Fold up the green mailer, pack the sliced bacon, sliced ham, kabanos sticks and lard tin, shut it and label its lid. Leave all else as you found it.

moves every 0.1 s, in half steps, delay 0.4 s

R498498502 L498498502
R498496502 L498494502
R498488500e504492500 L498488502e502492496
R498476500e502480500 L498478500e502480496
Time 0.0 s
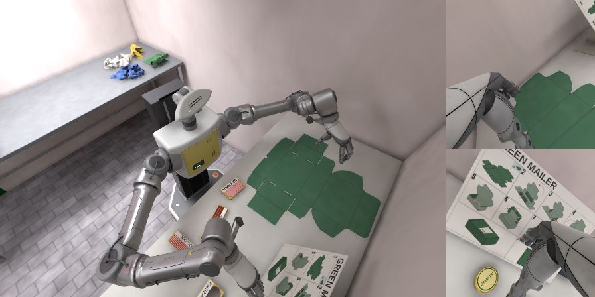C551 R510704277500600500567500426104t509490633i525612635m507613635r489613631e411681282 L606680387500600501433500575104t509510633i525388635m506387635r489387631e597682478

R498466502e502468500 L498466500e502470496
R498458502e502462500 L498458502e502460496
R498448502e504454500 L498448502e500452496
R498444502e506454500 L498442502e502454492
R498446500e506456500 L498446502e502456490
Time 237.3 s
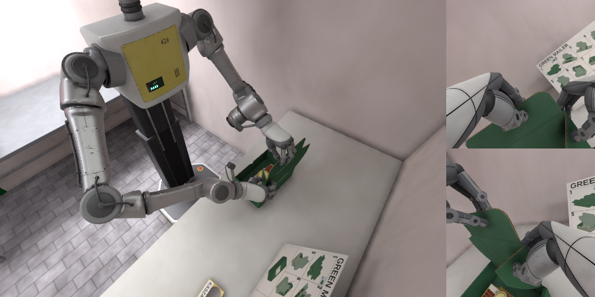C551 R534684355544556570584502446018t517540630i524575634m507574634r488578632e406639315 L547659362524594474436535569000t517457634i526443635m507442635r488441631e520664470

R502500502510510490500t497515494i499485495m500494499r500496500 Lt503469485
R502500502510510490500t497516494i499485495r500496500 Lt503469485
R502500502506508494500t497517493i499485495m500495499 Lt503469485
R502500502504506496500t496518492i499484494m500494498r500497500 Lt503469485i494521489
R502500502504504496500t496519492r500497500 Lt503469485
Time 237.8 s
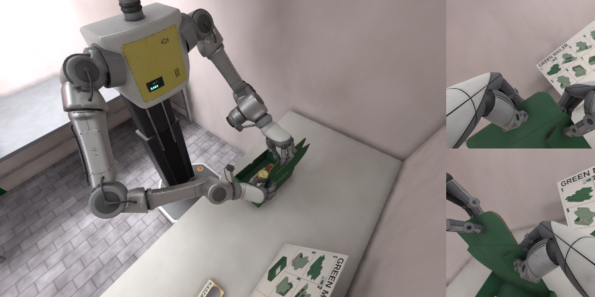C551 R536684355555546570578501438002t518546630i523564633m506564632r488568632e402650325 L547659363524594474436535569000t517457634i524443635m507442635r488441631e520664470

R502500502502504496500t496519492m500493498 Lt503469485
R502500502502504496500t496520492 Lt503469485i496520490r501507497
R502502502502504496500t495520491i498484494r500498499 Lt503469485
R502502502504506496500t495521491m499493497 Lt503469485
Rt495521491 Lt503469485r500506497
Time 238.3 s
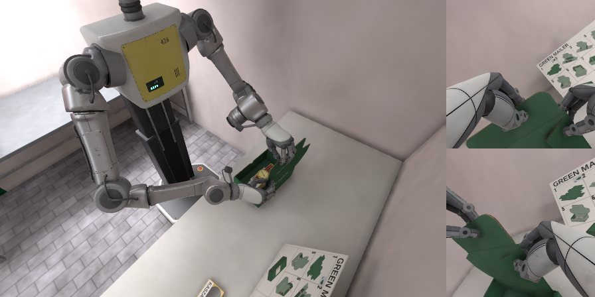C551 R537684355561539569574502433001t518545631i525563634m507563633r488563632e400657332 L547659363524594474436535569000t517457633i525443635m507442635r488441631e520664470

R502502502502504498500t494521491r500495498 Lt503469485
R504504502502504496500t494521491m500493497 Lt502469485
R504504502504504496500t494521490 Lt502470485
R502504502504504498500t493521490i497486494 Lt502470485
R502504502504506498500t493521490 Lt502470485
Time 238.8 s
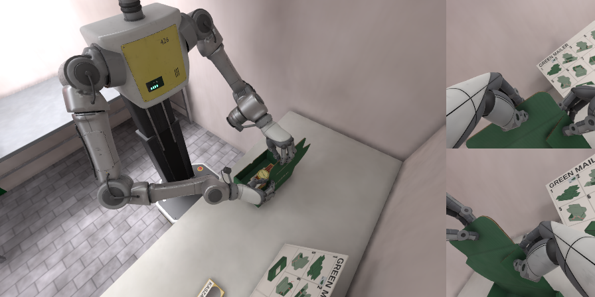C551 R537684354565535567572501430001t518545631i526562634m506562633r488562631e399661337 L547659363524594474436535569000t517456633i524443635m507442635r489441631e520664470

Rt493521490m500493496 Lt502470486
Rt492521490 Lt502470486
R504504502500502500500t492521490 Lt502470486
Rt491521491m499493497r501497499 Lt502470486
Rt491521491 Lt502470485
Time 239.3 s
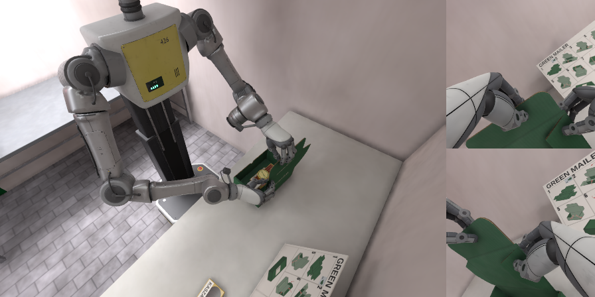C551 R537684354568532566569501428001t518544631i526561634m507561633r488561631e398664341 L547659363524593474436535569000t517456633i524443635m507442635r489441631e520664470

R502504504500500500500t491521491 Lt502470485
Rt491521490 Lt502470485e482510489
Rt491521490m500493496 Lt502470486e451526479
Rt491521490 L496498500t501470486e425534468
Rt491521490 Lt501470486e415534461
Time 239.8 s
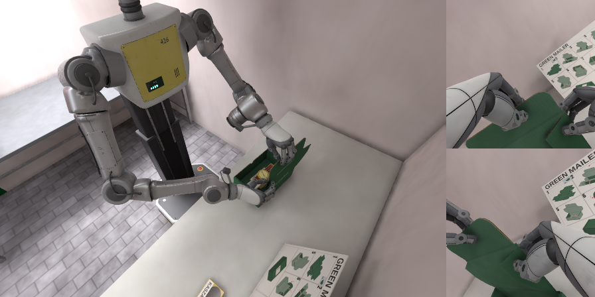C551 R538684354569531565568501427001t518544631i525561634m507561633r489560631e398665343 L547659363524593474436536568000t517456634i524443635m507442635r489441631e520664470

Rt491521491 Lt501470486e411530457
Rt491521491 Lt501470485r500505498e413524455
Rt491521491 Lt501470485e441514468
Rt491521491i497487495 Lt501470485
Rt491521491 Lt501470485
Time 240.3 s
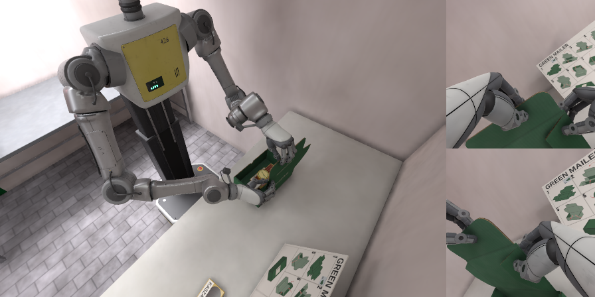C551 R538684354569531565568501427001t518544631i525561634m507561632r489560631e398665343 L547659363524594474436535569000t517457634i524443635m507442635r489441631e508670465

Rt491521490 Lt501470485
Rt491522490i498487494 Lt501470486m499510495r500506498
Rt491522490m499492496 L496500502498500498500t501470486
Rt491521491 L490506510490500492500t501470485e497508534
R502506504t491521491 L483512520482502483500t501470485e496514572
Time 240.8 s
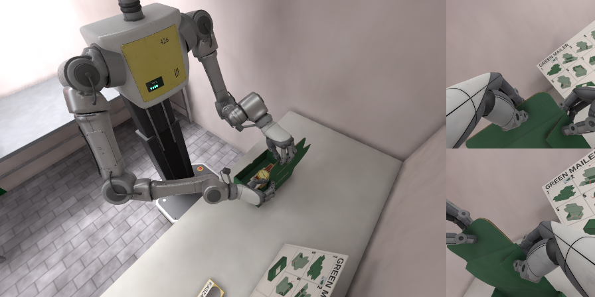C551 R538684354569531565568501427001t518544631i525561634m507561632r489560631e398665343 L547659363524594474436535568000t517456634i524443635m507442635r489441631e496673459

Rt491522491 L477516525479502481500t500470486r501507497e493514588
R502508502t491522490i498488495 L477522527480502483500t500471486m500510494e489510584
Rt492523490 L479526523480500483500t500471486e474510573
Rt492523490 L481530521480500485500t500471486r500505498
Rt491523490 L481534519482500485500t500471486m499510495e452510559
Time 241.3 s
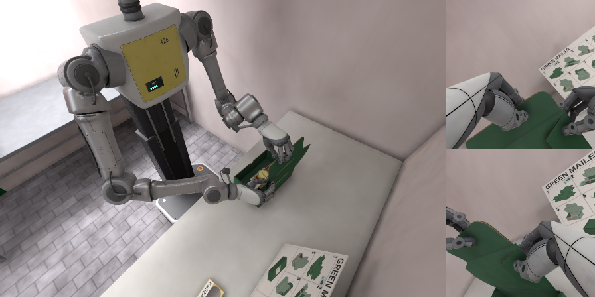C551 R537684354569530565568501427001t518543631i525561634m507560632r489560631e398665343 L545660365531589467440546566000t518456633i524443635m506442635r488441631e496674466

Rt491523490 L483536520482500483500t500471486e458506557
Rt491522490m499492495 L485538518480500483500t500470486e451506549
Rt491522490 L486538516480500483500t500470485r500503499e443506538
Rt491522490 L488538516480500483500t500469485m499509496e443504530
Rt491522490m500491495 L490540514482500485500t500474489i498516493m499507497r500502499e453502525
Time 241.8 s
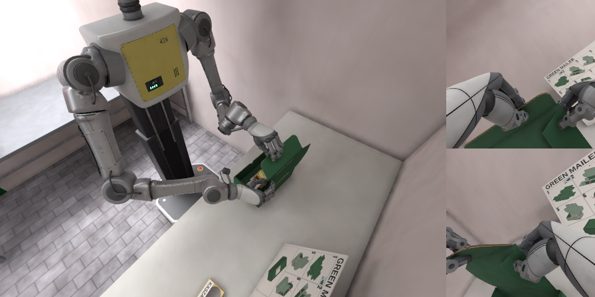C551 R538684354569530565568501427001t518544632i524561634m507561632r489560631e399665343 L541664370544576452449565556000t517456634i524443635m507443634r489443631e489677484

Rt491522490 L494540512492502494500t500490497i499506498m499503499r500501500e479500521
Rt491523490 L498536508t500500499i499500500m500501500r500500499e505498518
Rt491523490m499492496 L500532506506502504500t500500499m500501499r500499500e512496512
Rt491522490 L502528506508500506500t500498499m500503499r500501499
Rt491522490 L500524506508500506500t501496499i499503498m500504498r500501500
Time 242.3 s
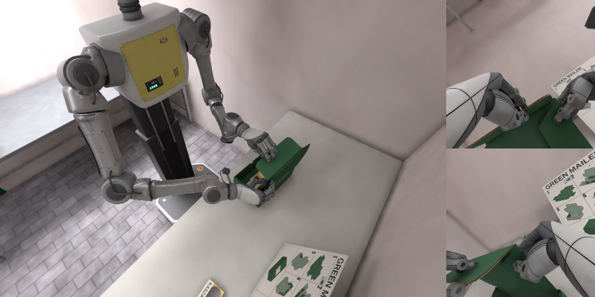C551 R537684354569530565569501427001t518543632i524560634m507561632r489561631e399665343 L538670373555559441460581543000t517458634i527443635m507441635r489443630e476678494

Rt491522490m499491495 L500522506508500506500t501497499i499502498m500503498r500499500
Rt491522490 L500524506506500506500t500499498i499498498m500501497r500495500
Rt491522490 L498524506506500506500t501495498i498501498m499504497
Rt491522490 L498522506506500506500t500498498i498498498m499502497r500493500
Rt491522490i499489495 L498522506506500506500t500499499i499499499m498503498
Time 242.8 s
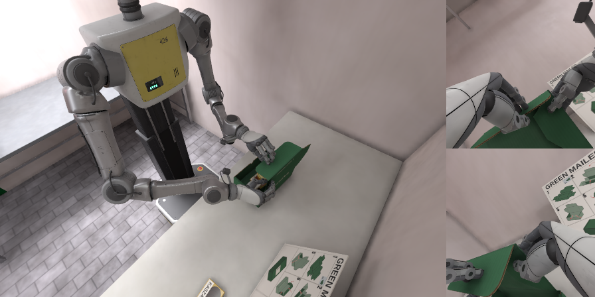C551 R538684354569530565568501427001t518544631i524561634m507561632r489560631e399665343 L537675374553561442459579546013t516465635i525437636m508435636r489441631e476677497

Rt491522490r500496499 L500524506506500506500t500503499i500496499m498501498r500493500
Rt491522490 L500522504506500506500
Rt491522490 L500520504506500506500t499507500i501494500m499497499r499494500
Rt491522490 L498518502506500504500t499505501i501497501
Rt491522490r500496498 L500514502t499506501i501495501m500495500r500494500
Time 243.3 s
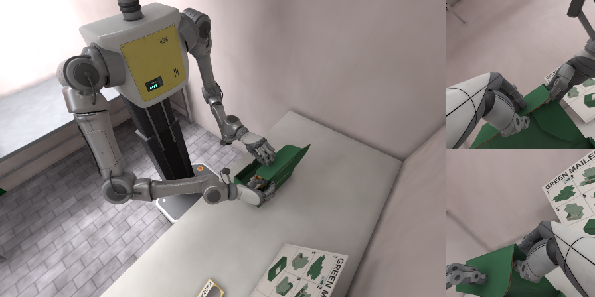C551 R538684354569530565568501427001t518544631i525561634m507561632r489561631e399665343 L537680375551566444456576549018t516465634i524432635m507430635r489433631e476677498

Rt491522490 L500508502502500502500t499508501i500493501m500492501r500493500
Rt491521490 Lt498509500i500489500m501490501r500491500
Rt491521490 Li500489500m501494501
R500506506t491521490 Li500490500
Rt491521491r500497499 Li500498500m500498501
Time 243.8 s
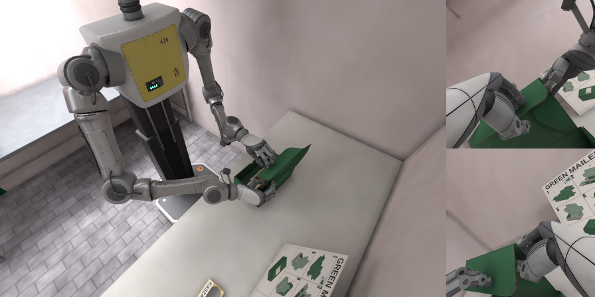C551 R538684354569531565568501427001t518544631i526561634m507561632r489560631e399665343 L536684376549569446454572551033t515474634i525424635m506424634r489424631e476677498

Rt491521491 Lt500501500i500503500m500497501
Rt491521491
Rt491521490 Li500503500
Rt491521490r500496498 Lm501497502
Rt491521490
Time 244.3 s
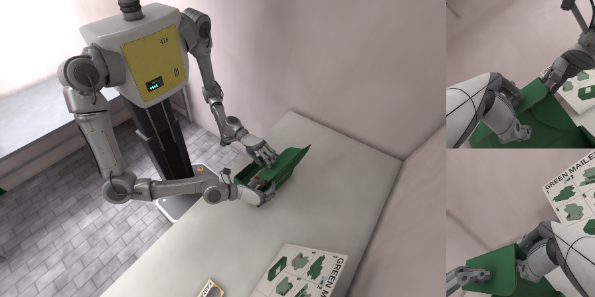C551 R538684353569531565568501427001t518545631i526562634m507561632r489561631e399665343 L536684376549569447453572551050t513482634i525412635m506418634r488416631e476677498

Rt491521491 Lm501496502
Rt491520491r500497499
Rt491520491 L502498500
R500504506t491521490 L500480502492500494500m500497501e496500500
R500502506t491521490 L498458504486500488500
Rt491521490 L504444500494500496500
Rt491521490 L510442492508500508500
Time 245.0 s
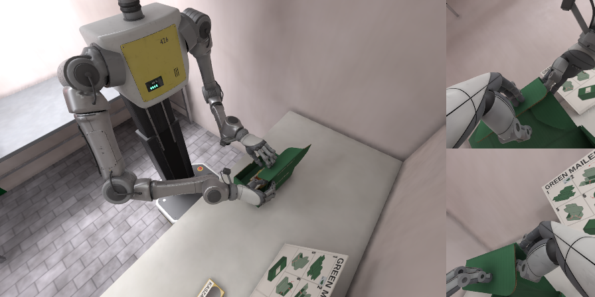C551 R538684353569531565568501427001t518545631i526562634m507561632r489561630e399665343 L536684376549569447453572551049t513482634i525416635m507417636r488416631e476677498

Rt491521490r500496498 L506464490512500510500m500502499
Rt491521490 L500488496508500506500
Rt491521490 L498498502502500502500
Rt491521490r500497499
Rt491521490
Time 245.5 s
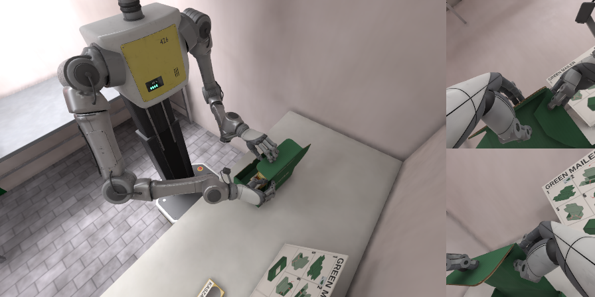C551 R538684354569531565568501427001t518545631i526562634m507561632r489561631e399665343 L537673375550567445455575549051t513482634i525416635m507414637r488416631e478677497

Rt491521490
Rt491521490 L498498500
Rt491521490 L498496500
Rt491521490 L498496502
Rt491521490
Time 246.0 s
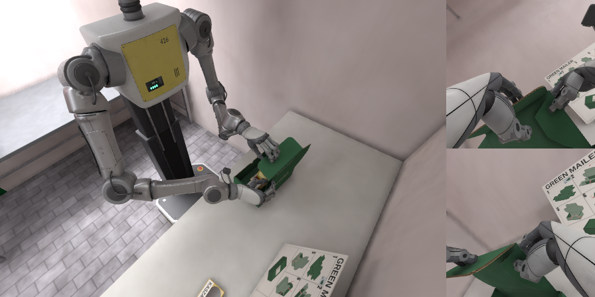C551 R538684354569531565568501427001t518545631i526562634m507561632r489561630e399665343 L537672375548570447453571552050t513482634i525416635m507415636r488416631e481677496

Rt491521490
Rt491521490
Rt491521490 Le486504494
Rt491521490 Le461508483
Rt491521490 Le443508474
Rt491521490m499491495 Le441506472
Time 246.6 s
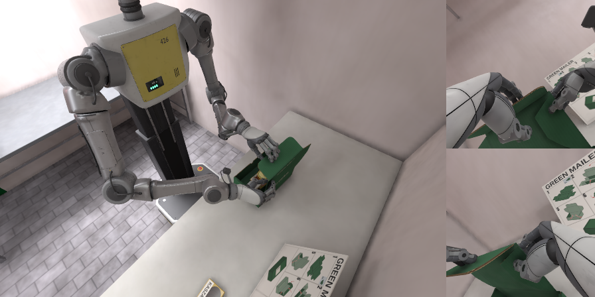C551 R538684354569531565568501427001t518545631i526562634m507561632r489561630e399665343 L537672375548570447453572552050t513482634i525416635m507415636r488416631e481677496

Rt491521490
Rt491521490 L498500502
Rt491521490
Rt491521490
Rt491521490
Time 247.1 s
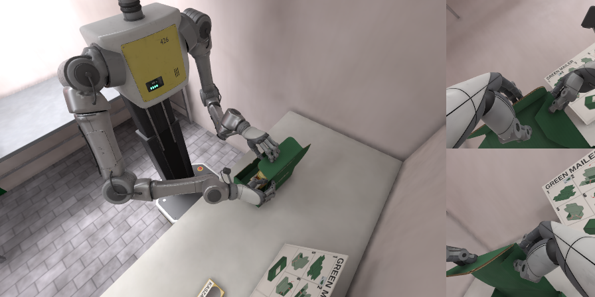C551 R538684354569531565568501427001t518545631i526562634m506561632r489561630e399665343 L537672374548570447453571552050t513482634i525416635m507415636r488416631e471678492

Rt491521490
Rt491521490 Le538498513
Rt491521490 Le585490531
Rt491521490 Le619480540
Rt491521490 Le627470534
Rt491521490 Le629462524
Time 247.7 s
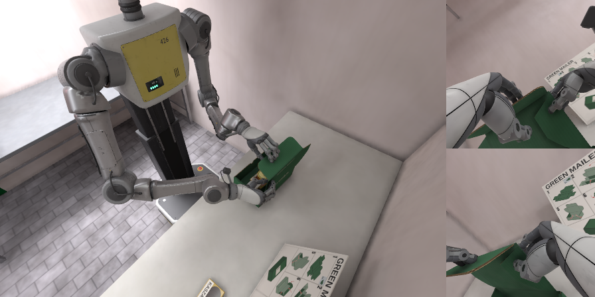C551 R538684354569531565568501427001t518545631i526562634m506561632r489561630e399665343 L537672374548570447453572552050t513482634i525416635m507415636r488416631e470679492

Rt491521490r500496498 Le630454514
Rt491521490 Le628448504
Rt491521490 Le622440494
Rt491521490r500497499 Le614436485
Rt491521491m500491496 L500498502e578452486
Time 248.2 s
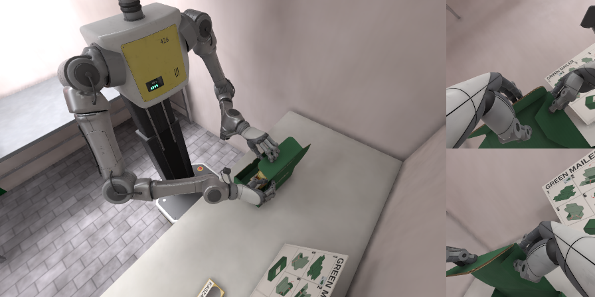C551 R538684354569531565568501427001t518545631i526562634m506561632r489561630e399665343 L537672374548570447453572551050t513482634i525416635m507415636r488416631e497673500

Rt491521491 Le536478491
Rt491521491
Rt491521490
Rt491521490
Rt490518492i498492497m500493496 L500488500502500500500
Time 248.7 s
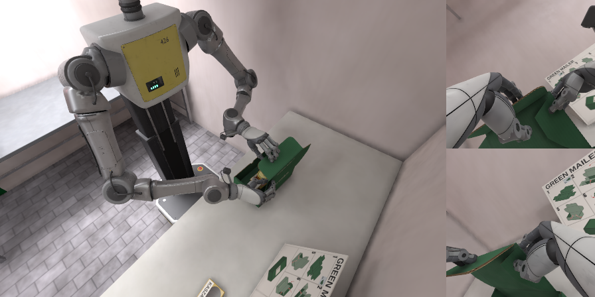C551 R538684354569531565568501427001t518545631i526562634m506561632r489561630e398665343 L537672375548569447453572551050t513482634i525416635m507415636r488416631e525659499

R498502506498494504500t491512495i498495498m500495498r500498499 L502448498504500504500
R496500508494488508500t494507498i499497499m500497499r500499500 L508414502508500506500e533476483
R496500506490486510500t498502500i500499500m500499500r500499500 L525422527508500506500e542460511
R496500504488488512500t500500499i501500500m499500500r500500499 L544452555506500504500e538450551
R496498506488488512500t500500499r500501500 L560482578e527446587
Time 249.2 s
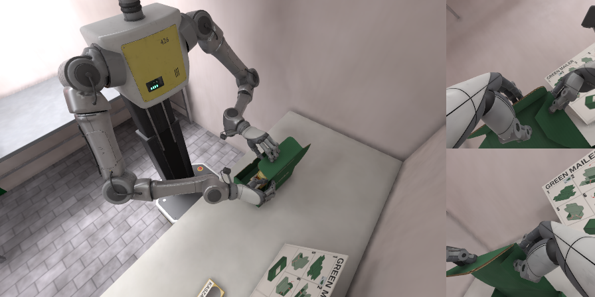C551 R538684354569531565568501427001t518545631i525562634m506561633r489561630e398665343 L537671375548570447453571552050t513482634i525416635m507416636r488416631e526658498

R496494506488488510500t500501499m500499499r500499500 L565500588e515442602
R496494502490488510500m500500499r500499500 L567510590e507436606
R494494502490488510500t500500499i500502500m500502500r500502500 L567512588500500500500e501432600
R492494500490488508500t499494500i500507500m500507500r500505499 L567514586502502506500e499424594
R492496498488488508500t499495501i499505500m500505501r500507500 L566514580502504514500e502416582
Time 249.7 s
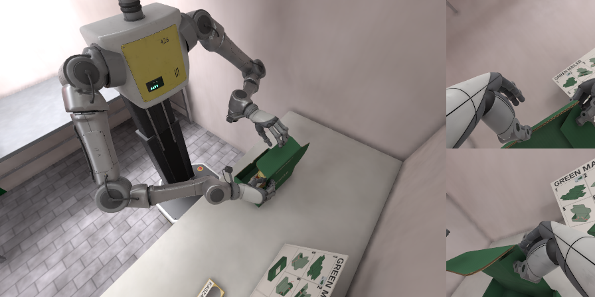C551 R537685355559541569576501435005t517542632i526563634m506563633r489562630e401656331 L546657384544575451450566556050t513482634i525416635m507416636r488416631e535648507

R492494498488488508500t498491501i499507500m500507501r500509500 L558516564503508524500
R488492494490490508500t498487502i499510500m500508502r500510501 L549518547505512532500
R475484477t497485501m500508501r500509501 L541518533505512536500
R461476459498498502500t498490501i500504501e475452459 L535516527505512536500
R453470453t500498500 L529512521505512534500
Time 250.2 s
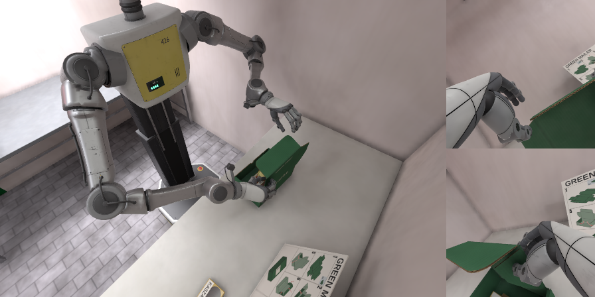C551 R535684356549552570582501443017t516536632i526570635m506568633r489566630e405645320 L564661406540577451448563557050t513482634i525416635m507416636r488416631e535629533

R453468457498500500500t501503500m500500501r499500500 L527512521507512534500
R455468473488504500500m500501500 L529514519507512534500
R458468491480510499500t501508499i500496499m500499500r500499500 L529516521505512536500
R464472513472514499500t500501500i500498500 L529516519505512536500
R471476525468516497500t500503500i500497500 L531516519505512534500
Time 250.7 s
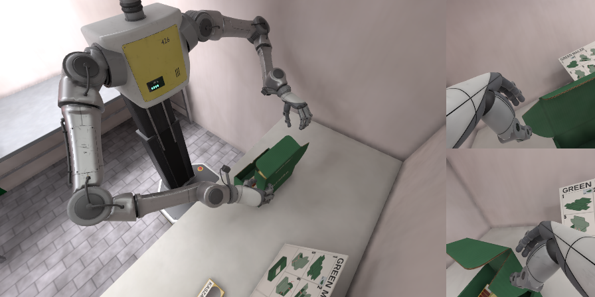C551 R529680349544557569584501446041t514521634i525579636m506577635r489578632e401633310 L574666415508587452438542566050t513482634i525416635m507416636r488416631e539611540

R477480533466518497500t500498501i500501500 L534516515505512534500
R477482533466518497500e501530520 L538518509505512534500
R477480533466518497500e509526518 L552516490505512530500
R477482535466516499500t500499500 L563516466505510524500
R477484535466516499500 L568512440506506514500
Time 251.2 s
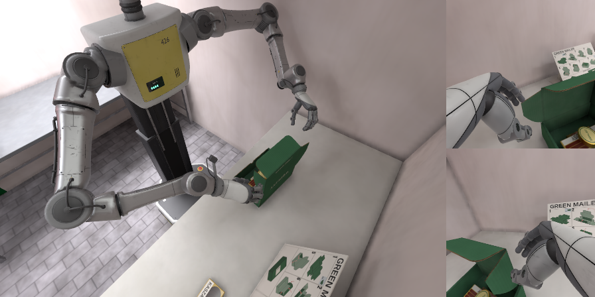C551 R519673347550569553579490439034t515526634i525576635m506577635r489577631e390633310 L580671420474587457436518575050t513482634i525416635m507416636r488416631e548596534

R477482535468518497500 L570508424
R475482535466518497500 L570504418
R475484535466518499500 L562504426
R477484537466518499500e545534535 L535502453
R479486537466518499500
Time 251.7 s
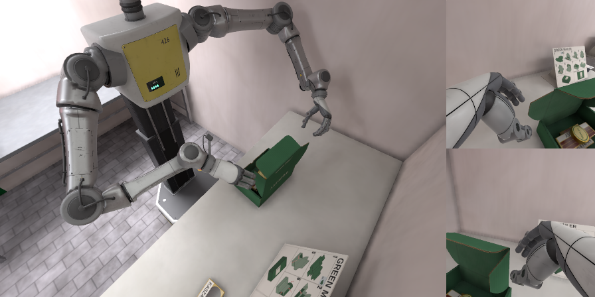C551 R514669354557579521568469434036t514525634i525577635m506576635r489577631e392641315 L594676415450578463441500581050t513482634i525416635m507416636r488416631e560592513

R479484537464516499500
R479484539466516499500 L496496504
R483486539466518499500
R489488540466518499500e546536561
R497488544466518499500e542542575
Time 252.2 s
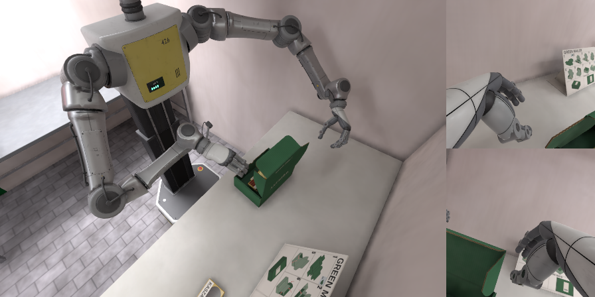C551 R509665361559579487556447436036t514525634i525577635m506576635r489577631e401651325 L607677400450579464441499581050t513482634i525416635m507416636r488416631e564598494

R510488552468518499500e541544589
R538488561476512499500e545546607
R566492568486508502500e555534608
R582494567494504500500
R590494563
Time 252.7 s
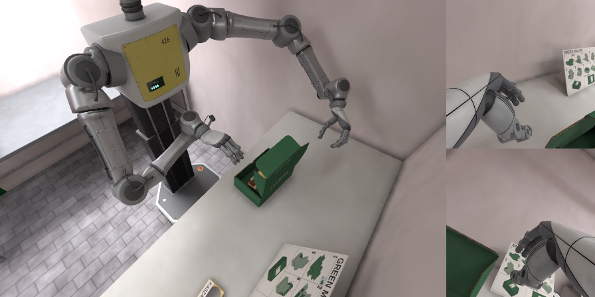C551 R505660370556569454546429447036t514525634i525577635m506576635r489577631e411661340 L607677400450579464441500581050t513482634i525416635m507416636r488416631e564598494

R592496561500498500500e586480559
R590496561e601458539
R588494563e613438525
R580494556e603434523
R549496535e562456516
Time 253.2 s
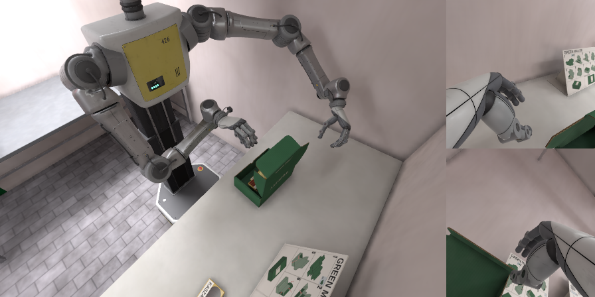C551 R522658386552563442542422453036t514525634i525577635m506576635r489577631e427667365 L607677401450579464441500581050t513482634i525416635m507416636r488416631e564598494

hold
hold
hold
hold
R500502498500498498500t500501500r500499500
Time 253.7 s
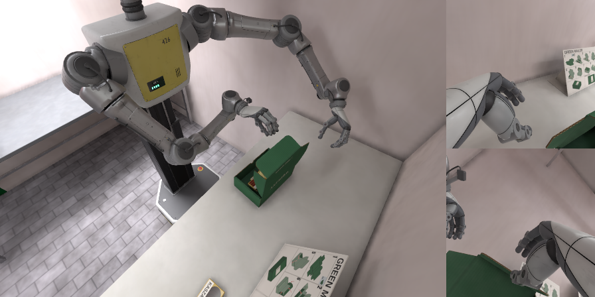C551 R543658400552562441542422454036t514525634i525577635m506576635r489577631e451655374 L608677401450579464441500581050t513482634i525416635m507416636r488416631e564598494

R508518492494498494500t501504500i500497500m500497500r500496500e510490488 L492502496
R517534480490498492500t501505500i500496500m500496500r500495500e517482480 L486504492
R521538473490498490500t501505500i500496500m500496500r500495500e512484484 L482506487
R523536469492498492500t501504500i500496500m500496500r500496500e506492492 L484506488
R525530467i500496500m500496500e506494496 L484506490
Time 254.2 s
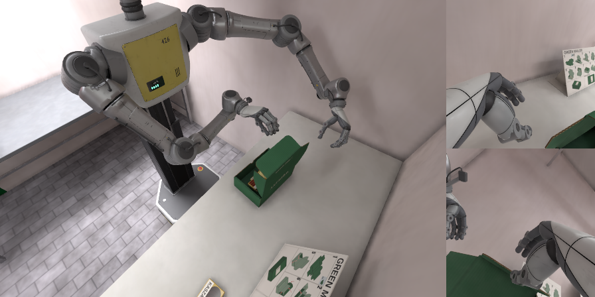C551 R543658400552563442542422453036t514525634i525577635m506576635r489577631e451654373 L607677400450579464441500581050t513482634i525416635m507416636r488416631e564598494

R527520467498500498500t500504499i500498500m500499500r500496500 L482506489
R517510478t501515496i499493498m500497499r500496500 L482504489
Rt500501500i500498500m500498500 L482506489498498500500
Rt500500501i500497500m500496500r500495500 L484504488
Rt499497502i500499501m500497501r500495500 L482504487
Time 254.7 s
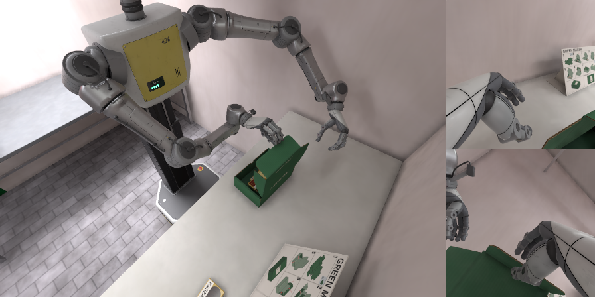C551 R550667393557554438537416460023t515531634i525571635m506570635r489570631e453652369 L604679398450579464441500581050t513482634i525416635m507416636r488416631e564599494

Rt500501501i500497501m500496501r500494500 L482504487
Rt500503500i500497500m500496500r500494500 L484506488
Rt501504500i500495500m500495500r500497500 L484506490
R498498500t501504500i500495500m500494500r500500499 L484506490
R500496498502500500500t501504500i500495500m500495500 L484504490
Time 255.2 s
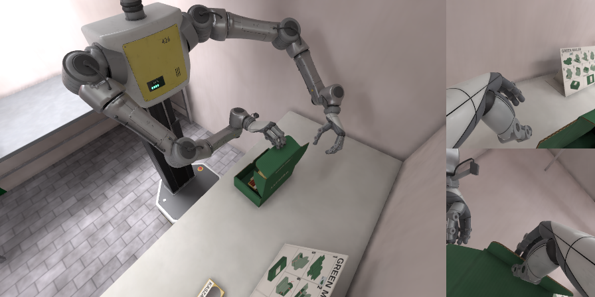C551 R552668390557554438537416460014t516536634i525566635m506566635r489563632e453651369 L601681395451579463440501580050t513482634i525416635m507416636r488416631e564600494

R502496496502500502500t501504500i500495500m500494500 L484504490
R502494494502500502500t500502500i500496500m500499500e508492494 L488502494
R502494494502500502500t501514495i499493497m500496497r500499500e512488492
Rt503527488i497487493m500493495r500497499e510490494
Rt504534482i496483491m500490494r500496499
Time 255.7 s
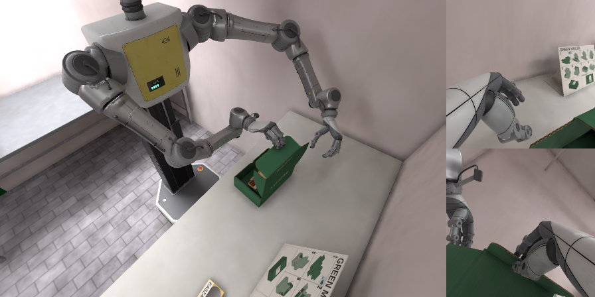C551 R553668390557554439537416460003t517541634i525560636m506559636r489560631e453651369 L598683392451579463440501580050t513482634i525416635m507416636r488416631e564602493

Rt504531484
Rt503531484i498481491m499488494r500497499
Rt503530485m498488495
Rt503530484
R496500498t503531484 L496498498
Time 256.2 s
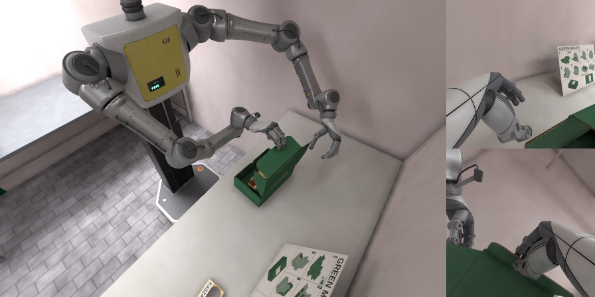C551 R554668389556556439538417459000t518544633i523558635m507558635r489558630e455649367 L597684391451579463440500580050t513482634i525416635m507416636r488416631e564602493

Rt503531484m500489494r500497499
Rt503531484 L494496500
Rt502531484
Rt502531484
Rt502530485
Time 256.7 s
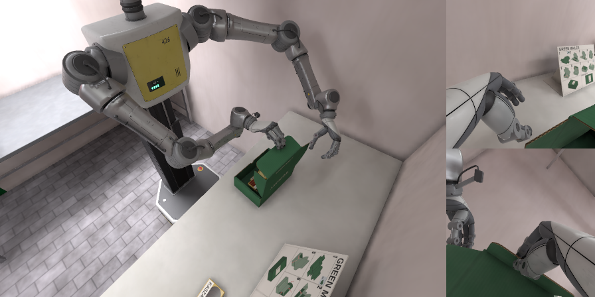C551 R553668389556556439538417459000t518544633i521558635m505558635r489558630e455649367 L596684391451579463440501580050t513482634i525416635m507416636r488416631e564602492

Rt502530485 L490498508
Rt502530485 L477498523500504500500
Rt501530485 L465498533500508500500
Rt501530485r500497499 L455498529498510502500
Rt501531485 L451498519496512506500
Rt501531485 L448500508496514510500
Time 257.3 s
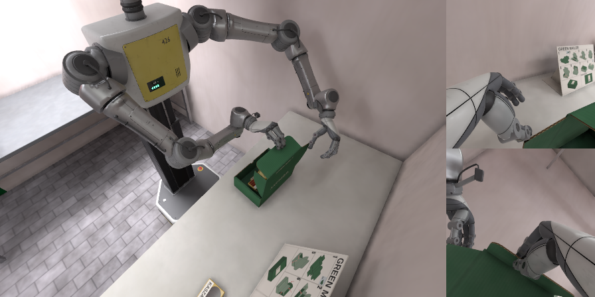C551 R553668389556556439538417459000t518544633i521558635m506558635r489558630e455649367 L595684392451579463440500580050t513482634i525416635m507416636r488416631e564602493

Rt501530485r500496498 L448500498494514510500t500503500
Rt501531485 L448500488494514512500
Rt500531485 L449500482494516512500
Rt500531485 L451500475494516512500t500503500e499526474
Rt500531485 L461500475494510514500t500501500r500502500e497528476
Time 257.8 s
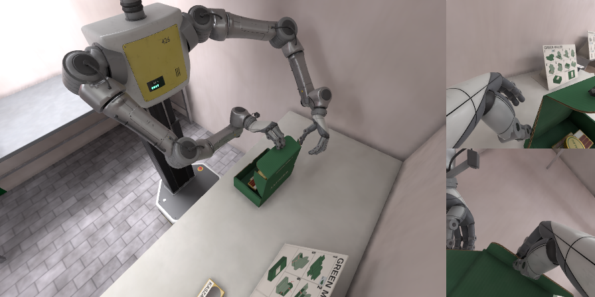C551 R553668389556556439538417459000t518544634i521557635m506558635r489558631e454649367 L584684398444575466449500586049t513481634i525416635m507416636r488416631e562602500

Rt500531485 L473500481494502514500t500492499i500504499m499503499e494526486
Rt500531485i500482492 L480500487494494514500t501482498i499509499m499506499r500505500
Rt500531485 L486500492494490516500t502471493i499515497m500508498
Rt499531484i499483492 L490500492492488516500t501480496i499510499m500505499
Rt499531484i498485493 L490502490492488514500t500486497i500513498m500506499r500503500
